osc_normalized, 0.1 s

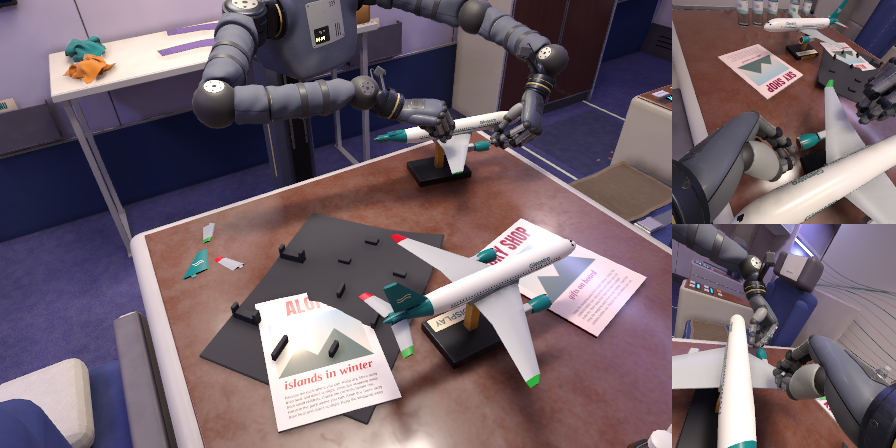R 560 -64 870, 24 40 -88, 77 47 43, 0, tips 16 44 123, 24 52 126, 6 47 123, -10 40 61, -21 40 55. L 630 68 826, -54 -44 -72, -79 57 24, 1, tips 15 -35 124, 24 -51 125, 6 -50 126, -10 -40 66, -21 -39 59. Base. Camera 1138 -937 1444, -58 52 -62, 70 71 -7

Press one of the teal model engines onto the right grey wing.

[-0.019, -0.029, -0.028, 0.012, -0.075, 0.082, 1.00, 0.000, 0.000, 0.000, 0.000, 0.000, 0.000, 0.000, 0.000, 0.000, 0.000, 0.006, -0.003, 0.000, 0.002, -0.006, 0.000, 0.000, 0.000, 0.000, 0.000, 0.000, 1.00, 0.000, 0.000, 0.000, 0.000, 0.000, 0.000, 0.000, 0.000, 0.000, 0.000, 0.000, 0.000, 0.000, 0.000, 0.000, 0.000, 0.000, 0.000]
